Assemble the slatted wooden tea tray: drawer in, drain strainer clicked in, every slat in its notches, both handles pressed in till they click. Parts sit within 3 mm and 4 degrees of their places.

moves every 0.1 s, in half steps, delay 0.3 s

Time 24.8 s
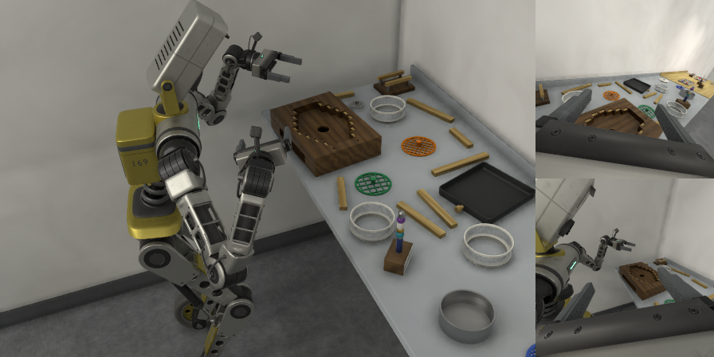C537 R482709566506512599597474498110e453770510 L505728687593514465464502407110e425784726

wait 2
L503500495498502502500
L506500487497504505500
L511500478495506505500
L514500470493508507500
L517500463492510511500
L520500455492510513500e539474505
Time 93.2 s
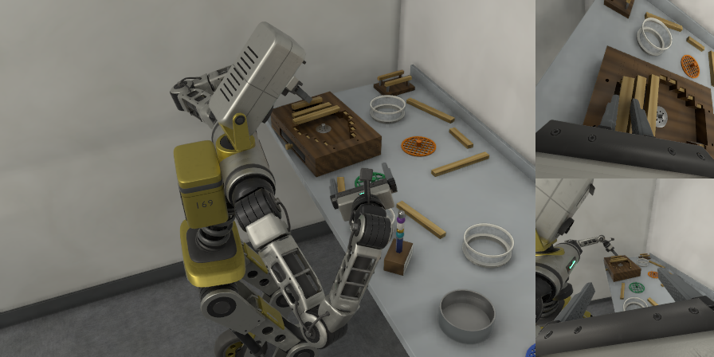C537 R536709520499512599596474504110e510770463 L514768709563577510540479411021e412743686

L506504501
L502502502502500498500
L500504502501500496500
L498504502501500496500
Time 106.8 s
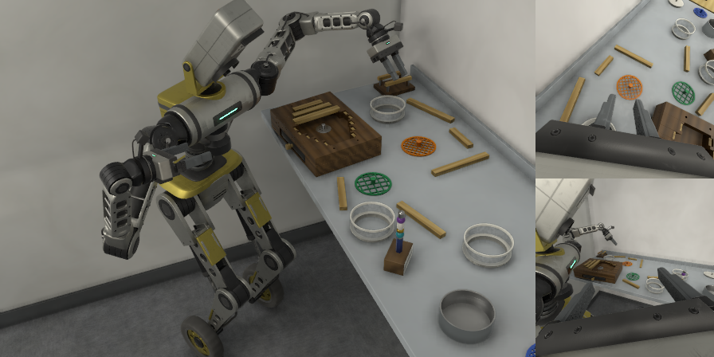C537 R441709554580512559560474424110e380769542 L593745695543574448423500437032e505719752

L547534586
L546542580502502500500
L544558566
L539572549500500500500
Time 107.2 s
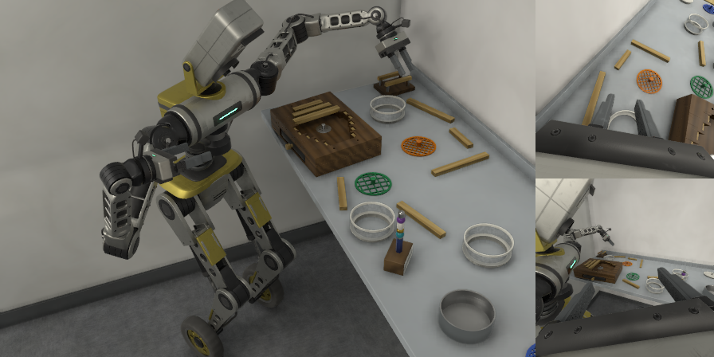C537 R441709554580512559560474424110e380769542 L603751715542573447422500438036e510722750

L532578528
L524572511
L516558500502500500500
L510540499
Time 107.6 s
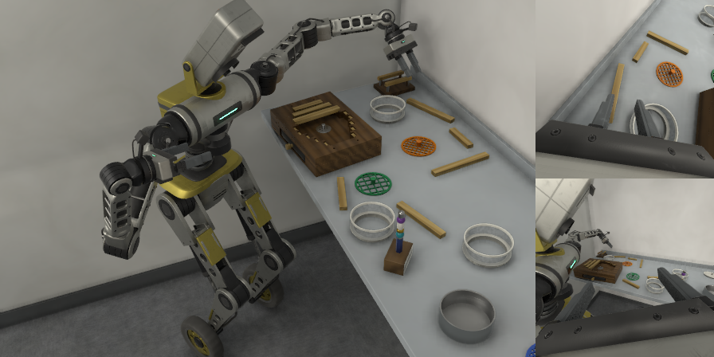C537 R441709554580512559560474424110e380769542 L612764727541574446421500439036e518726745

L506520499
L502506500
hold
hold
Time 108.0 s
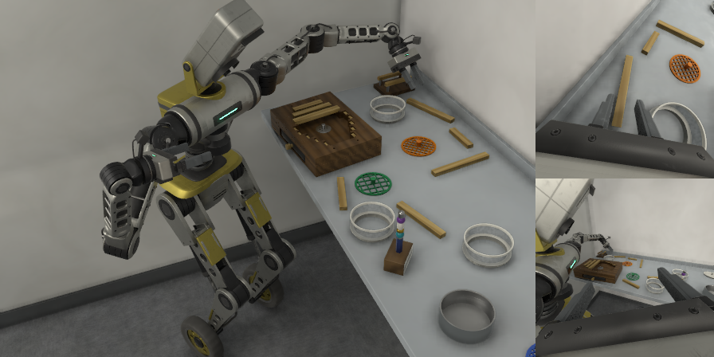C537 R441709554580512559560474424110e380769542 L615775728541574447421500439036e522727743

L509510491
L517520477
L529532462
L536540454
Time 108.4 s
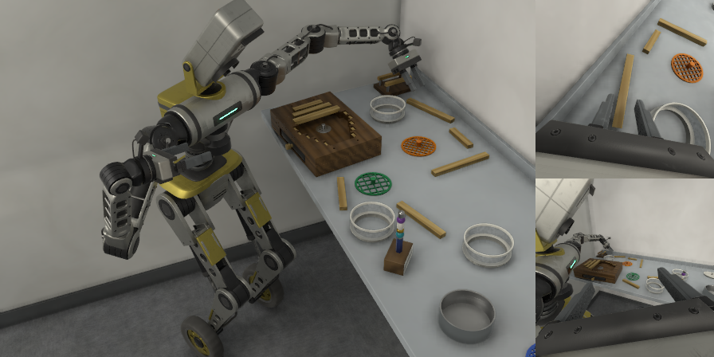C537 R441709554580512559560474424110e380769542 L615776727541574447421500439036e522728743

L532542457
L525540466
L517532477
L512528484
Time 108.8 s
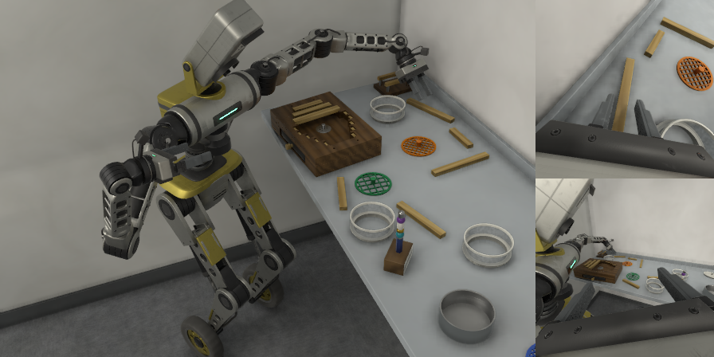C537 R441709554580512559560474424110e380769542 L622784718541574447421500439036e529730737

L505518493
L502508498
L500502500
hold
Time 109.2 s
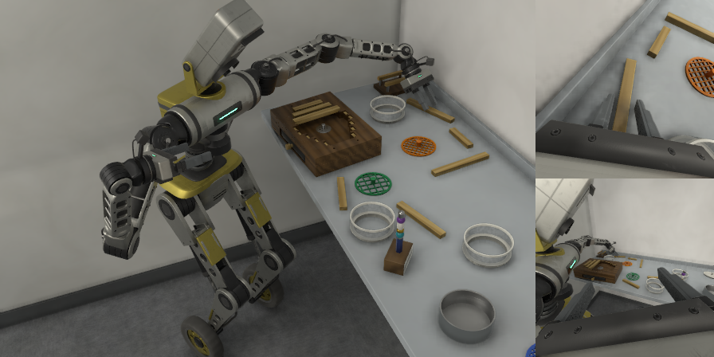C537 R441709554580512559560474424110e380769542 L625790715541574447421500439036e533733734

hold
L500500500500500500464
hold
hold
hold
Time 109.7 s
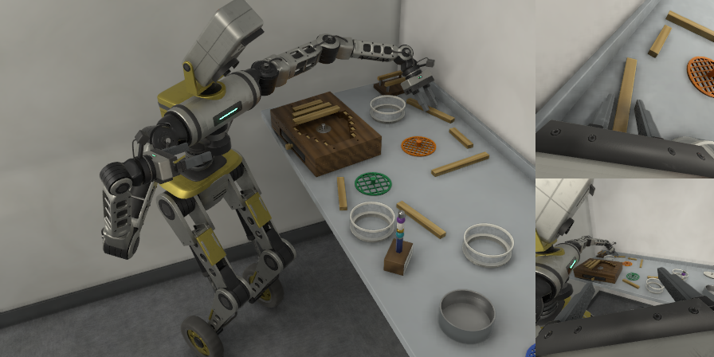C537 R441709554580512559560474424110e380769542 L625790715541574447421500439035e533733733

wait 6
L500484500
L500466500
L500444500
L500426498
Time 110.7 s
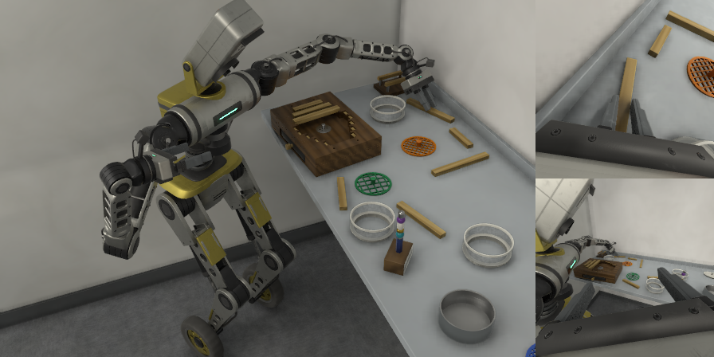C537 R441709554580512559560474424110e380769542 L625789715541574447421500439021e532732734

L500410500
L495404497500498500500
L481408493500492500500
L464418487500486500500e454492543
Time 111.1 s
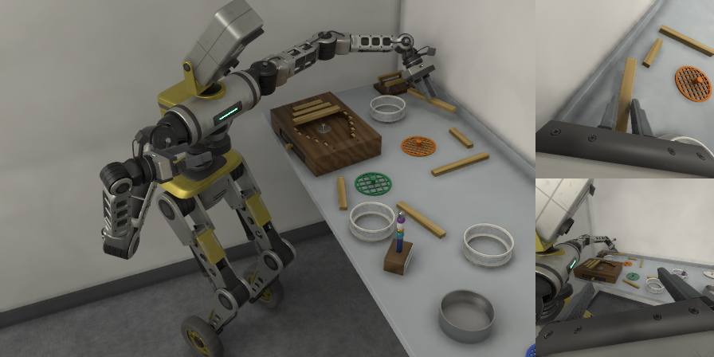C537 R441709554580512559560474424110e380769542 L625774715541574447421500439021e530730736

L445442480498478500500e433500556
L430468474498474500500e419498556
L419486467498470500500
L414496464498468500500
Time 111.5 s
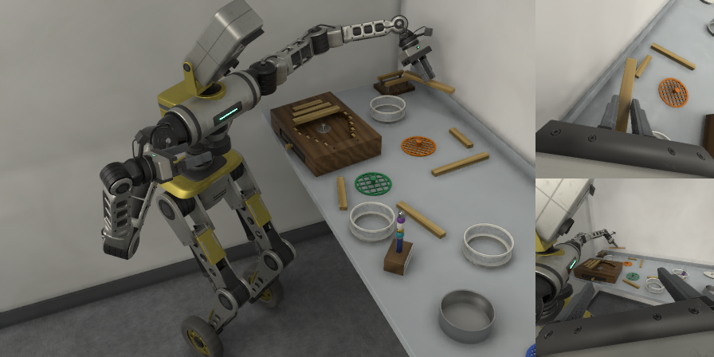C537 R441709554580512559560474424110e380769542 L618757712547574452428501431021e521729744

L418500465498470500500
L427500470498472502500
L442502476498478502500
L459500482500486502500
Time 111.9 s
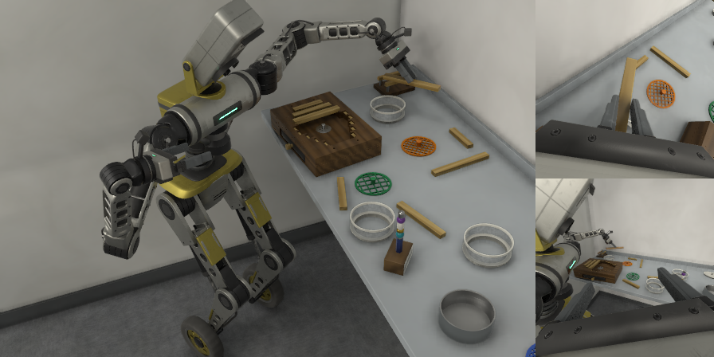C537 R441709554580512559560474424110e380769542 L601755706558573464446501416021e503725753

L479502491500492502500
hold
hold
L500500500
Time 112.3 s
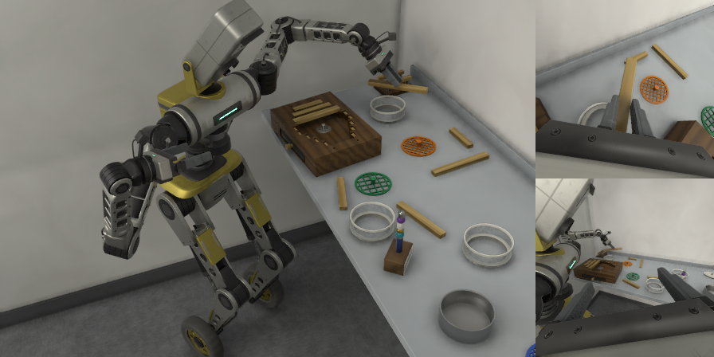C537 R441709554580512559560474424110e380769542 L591756702561574471457500410021e497722755

hold
B500500495
B500500484
B500500470
R498500498 L500500498 B500500457
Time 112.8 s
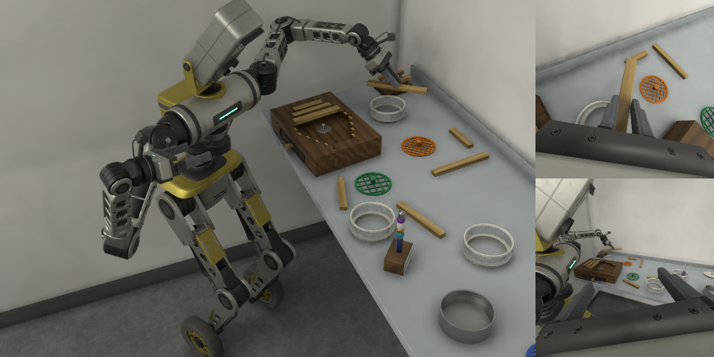C537 R440709554580512559560474424110e379769542 L592756701560574471456500410021e497722755

L499500496 B500500446
R498500500 B500500437
L500498498 B500500430
B500500426
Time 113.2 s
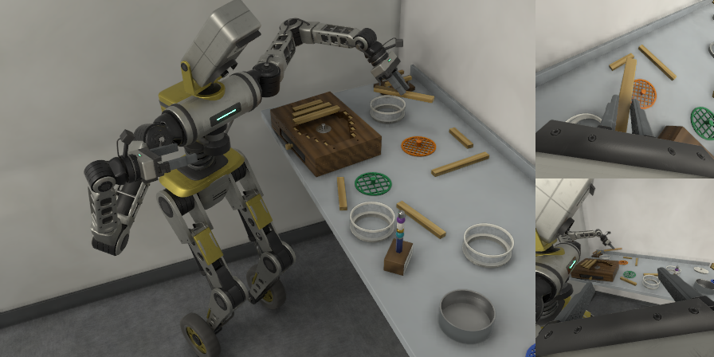C537 R429709554586512549550474418110e367769549 L596756682557574464446500416021e509722746

L500500498 B500500424
B500500424
L500500500 B500500426
B500500431
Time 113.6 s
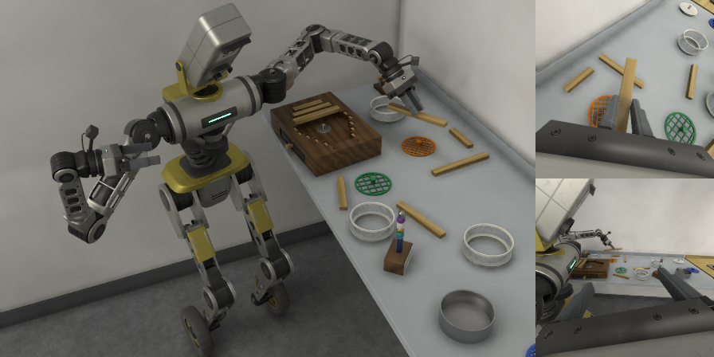C537 R405709558596512526529474408110e347769565 L599756640546574451427500431021e528722727

B500500439
B500500450
L500500502 B500500461
B500500474
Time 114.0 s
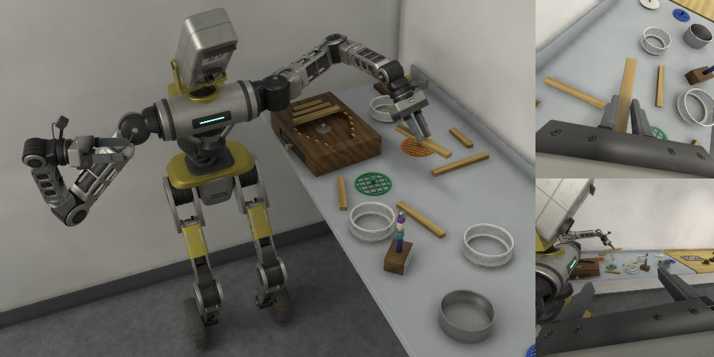C537 R389709564599512509512474404110e331770584 L595756611537574444416500445021e542722705

R502500500 L500500502 B500500487
L503500504 B503500497
B509500500
B518500501
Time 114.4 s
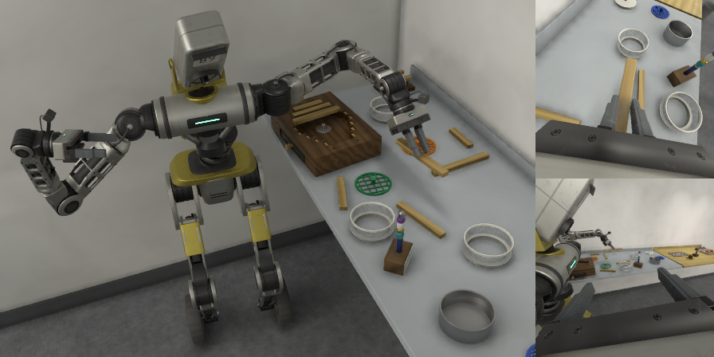C537 R382709567599512500504474403110e326769593 L591756597532574441412500453021e546722696

B527500500
L500500498 B535500500
B542500499
B549500500
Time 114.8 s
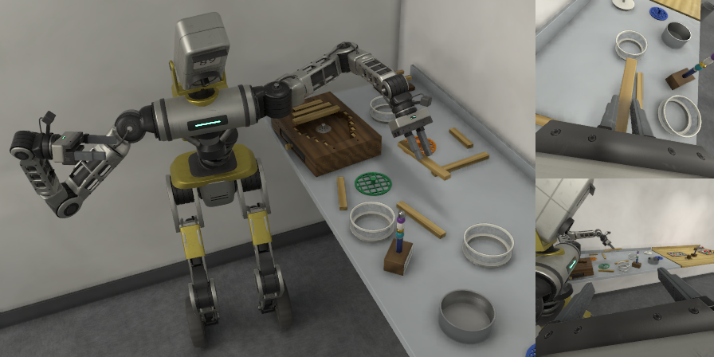C537 R384709561599512501504474404110e327769586 L592756591532574441412500453021e547722690

B555500500
B560500500
B564500500
B568500500
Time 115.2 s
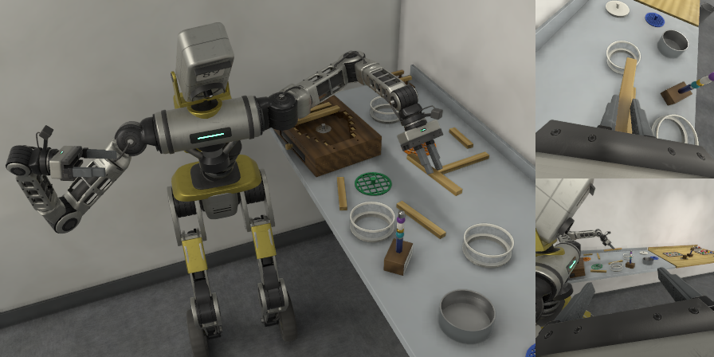C537 R388709541599512501504474404110e331769567 L597756571532574441412500453021e551722670

B570500500
B572500499
B572500499
B571500500
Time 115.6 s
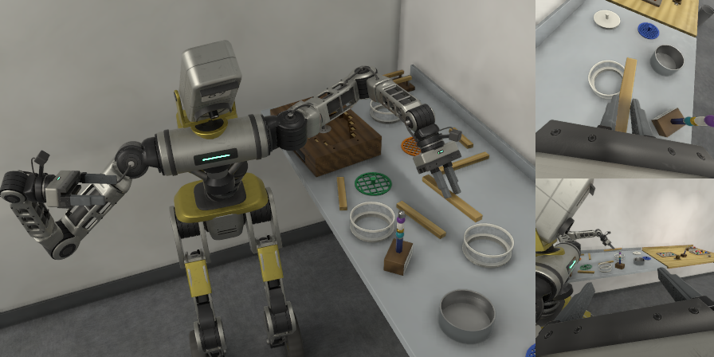C537 R395709509599512501504474404110e337769539 L603756539532574441412500453021e557722642

B569500500
B567500500
R500500500 B563500500
B558500500
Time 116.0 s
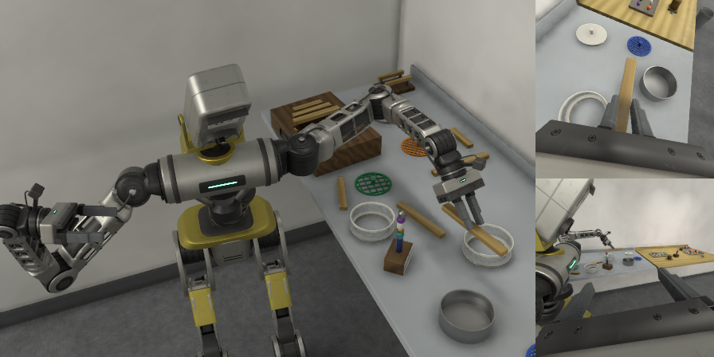C537 R401709480599512500504474404110e343769509 L609756510532574441412500453021e563722612

B552500500
B546500500
B539500500
B531500500
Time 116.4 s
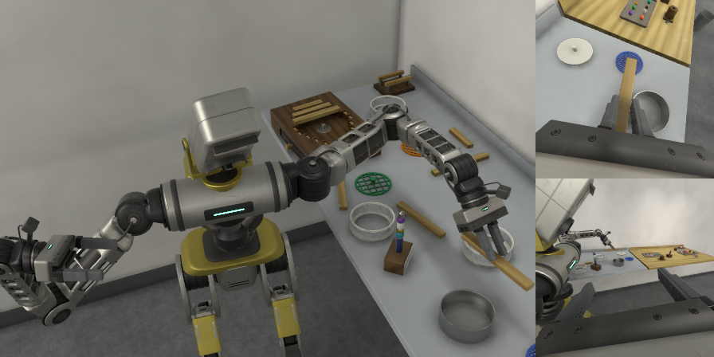C537 R405709458599512500504474403110e349769484 L614756488532574441412500453021e569722587

B523500500
B515500500
hold
B501500503
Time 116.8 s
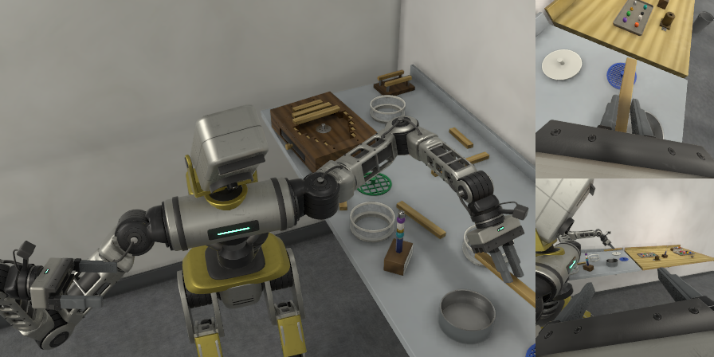C537 R408709444599512501504474403110e352769470 L617756474532574441412500453021e572722573

B500500509
B500500516
B500500524
L500500502 B500500531
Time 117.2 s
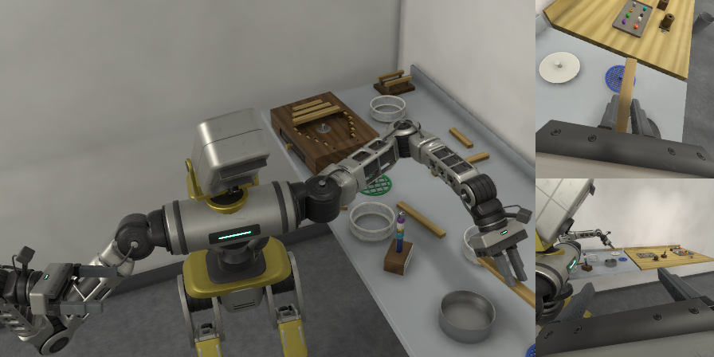C537 R410709442599512502505474404110e353769468 L618756476533574441413500451021e571722573

R502500500 B501500537
B501500543
B500500550
L500500502 B500500556
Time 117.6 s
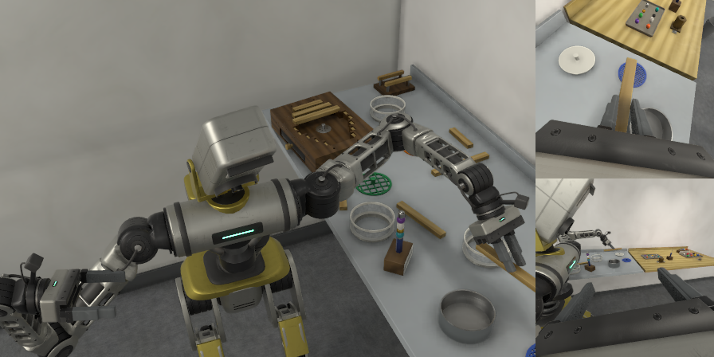C537 R417709439599512510513474404110e358769459 L622756489537574444417500445021e567722583

B500500561
B500500566
B500500570
L500498502 B500500574
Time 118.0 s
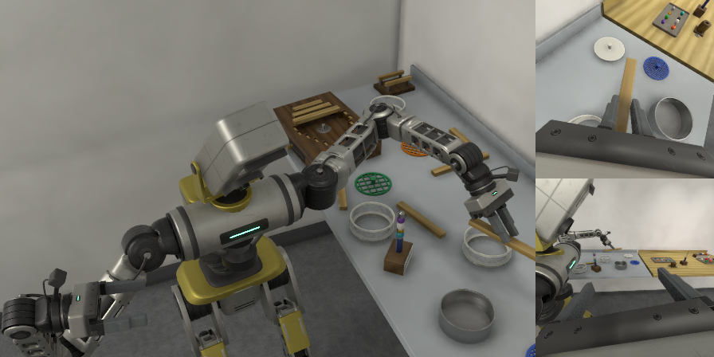C537 R432709433596512526528474408110e370769444 L625756516546574451427500432021e556722600

B500500578
L500500502 B500500581
B500500583
R502500500 B500500584
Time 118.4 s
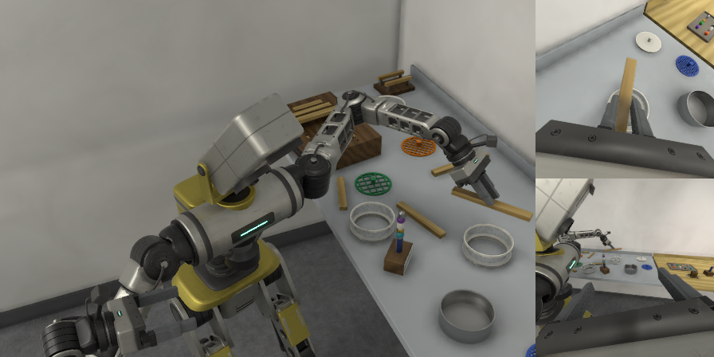C537 R455709429586512549550474418110e390769427 L623755558557574464446500416021e537722619

B500500585
B500500586
B500500586
B500500585
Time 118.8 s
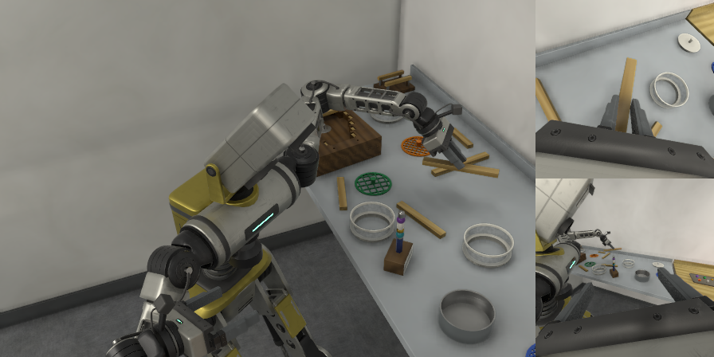C537 R480709432571512569569474433110e417769413 L609756598564574479469500405021e512722636

B500500583
B500500581
B500500579
B500500576
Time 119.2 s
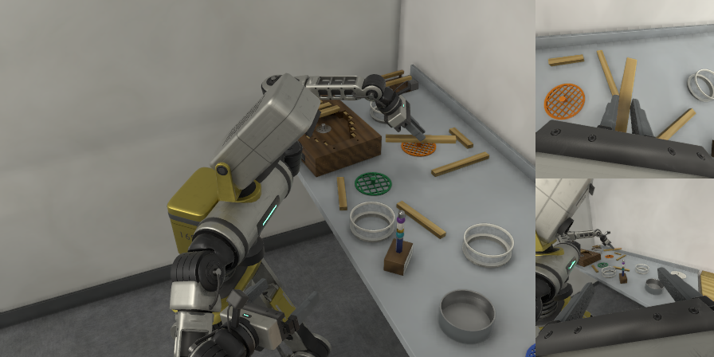C537 R500709439554512583582474450110e447769406 L590756630567574493490500400021e482722646

B500500572
B500500568
B500500563
R498500498 B500500558
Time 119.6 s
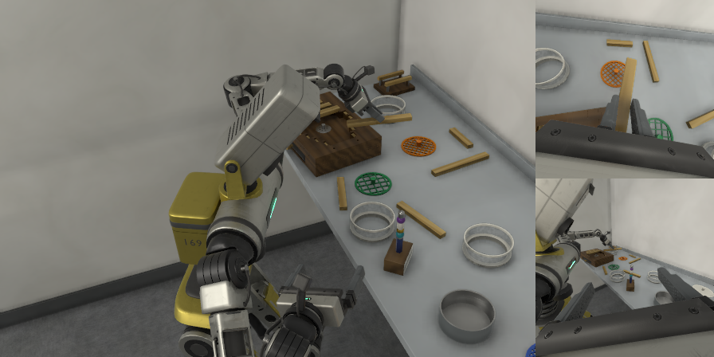C537 R518709451534512593592474470110e474769407 L563756657567574509513500401021e454722649

L502500498 B500500552
B500500546
B500500540
B500500534
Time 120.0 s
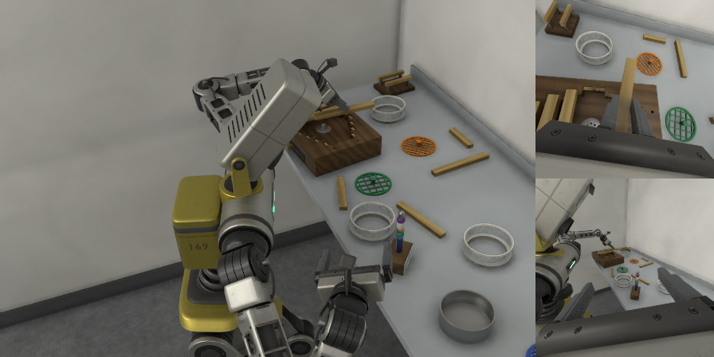C537 R531709464516512598596474488110e494769412 L536756675564574521532500405021e433722646

B500500527
L502500500 B500500520
B500500512
R500500498 L502498500 B500500505
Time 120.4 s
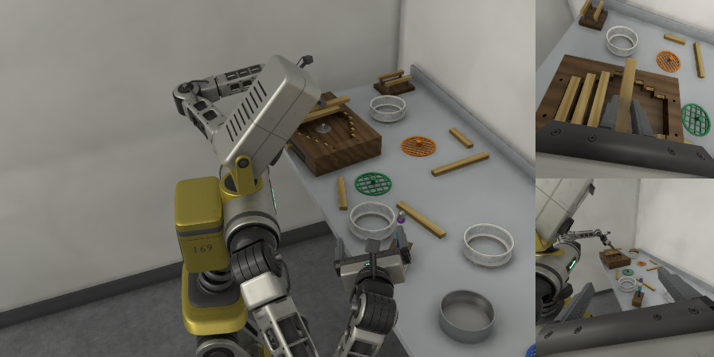C537 R536709471507512599596474496110e506769416 L522756681562574527540500408021e420722643

hold
hold
hold
L509514505509500505500
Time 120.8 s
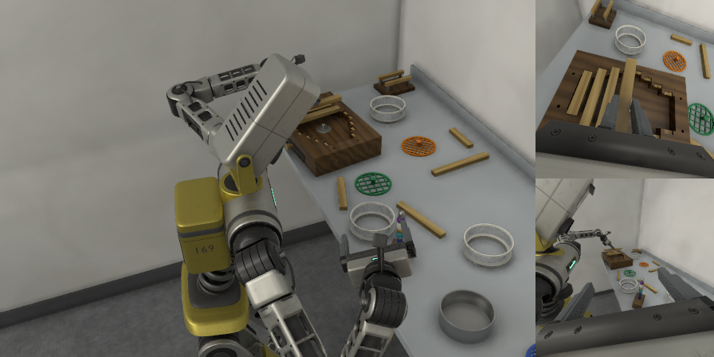C537 R537709472505512599597474498110e508769417 L519755682561574528542500409021e418722643

L519530507518502510500
L528544510524502513500
L526550510524502513500
L517546506515500508500
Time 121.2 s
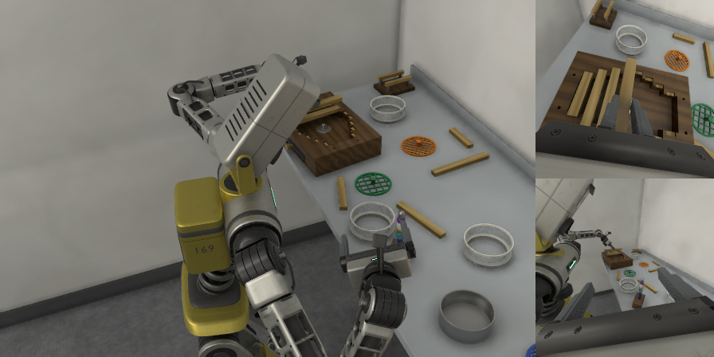C537 R537709472505512599597474498110e508769417 L521758683559574533541507409021e420721644

L507536503507500503500
L502526502502500502500
L500518500
L504510501
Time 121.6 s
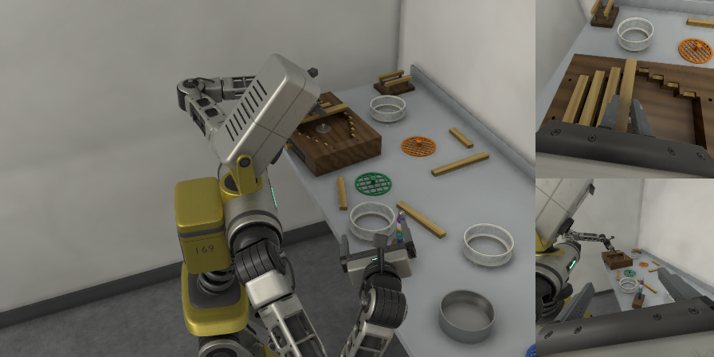C537 R538709472505512599597474498110e508769417 L525768685554573541540520411021e425721647

L504504501
L504502501
L502502500502500498500
L502504498501500496500
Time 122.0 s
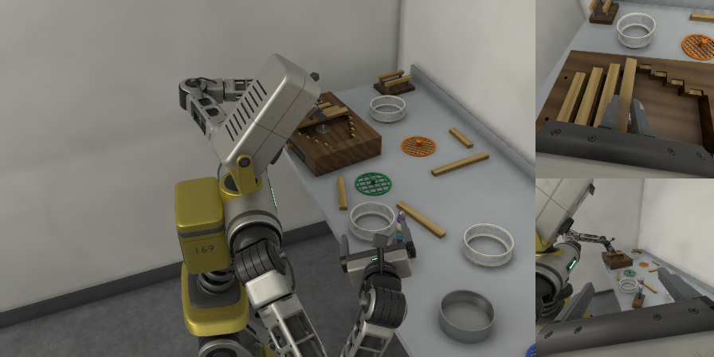C537 R537709472505512599597474498110e508769417 L525771685554574541540521411021e426721648

L501504496497500496500
L500504498493500497500
L500504500489500495500
L500504500491500495500
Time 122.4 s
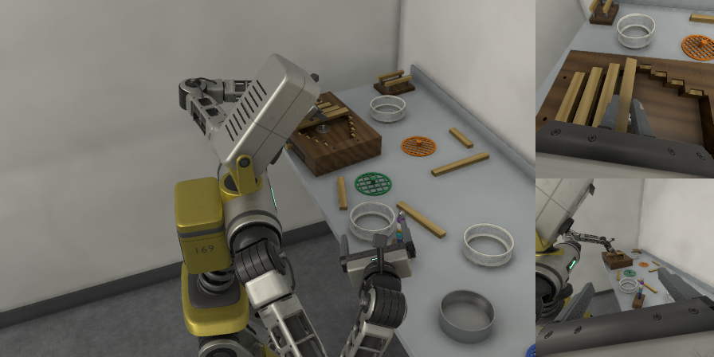C537 R537709472505512599597474498110e508769417 L525771685555573541540520411021e425721647

hold
hold
L500502498500500500510
L500502498498500500505
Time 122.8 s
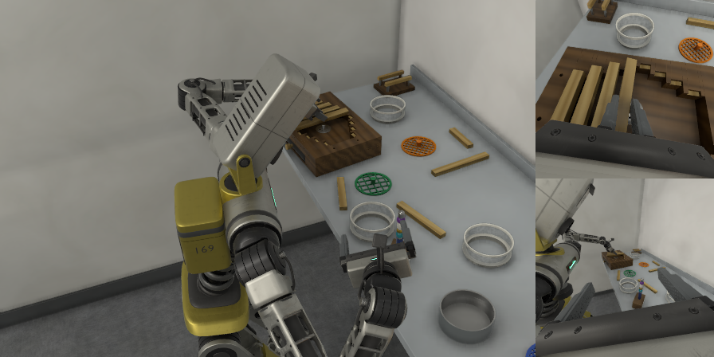C537 R537709472505512599597474498110e508769417 L525772685557573538541515410021e425721647

hold
hold
L500496500
L500482500
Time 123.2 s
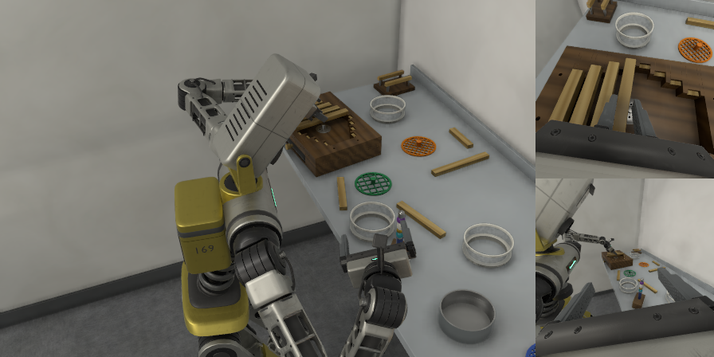C537 R537709472505512599597474498110e508769417 L525772685557573537541514410026e425721647

L500464500
L502442500e500506500
L510428499500498500503
L538440497498492498500
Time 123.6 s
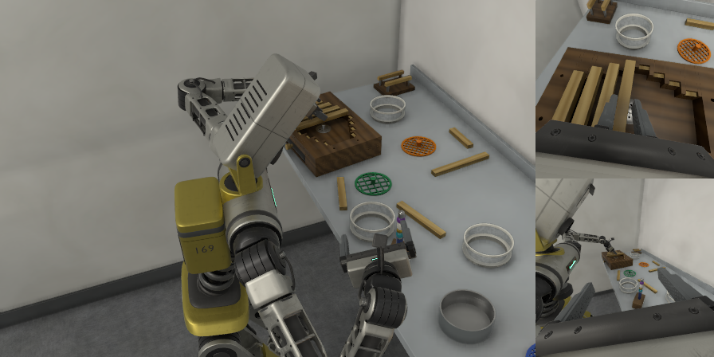C537 R537709472505512599597474498110e508769417 L525768685557573537541514410026e425721647

L570462494495484497500
L594484491495478493500
L602494490495476493505
L604500489493476493500
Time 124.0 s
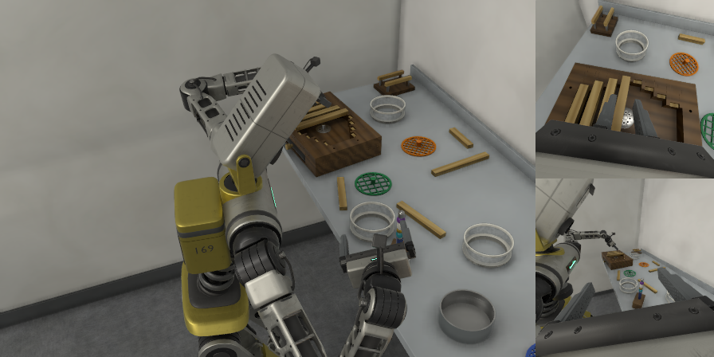C537 R537709472505512599597474498110e508769417 L533756684556573539546512412029e432723651

L604500489493476493500
L596500490495478493500
L583498490497480492503
L564498493497484494500
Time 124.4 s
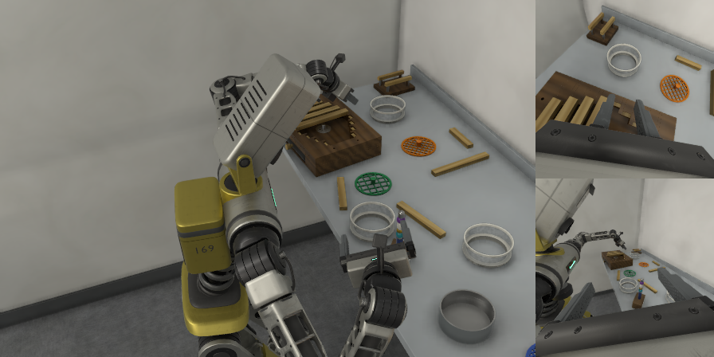C537 R537709472505512599597474498110e508769417 L558756682551573545563504422034e455729657

L544500496497490496500
L520500497
L506500499
hold
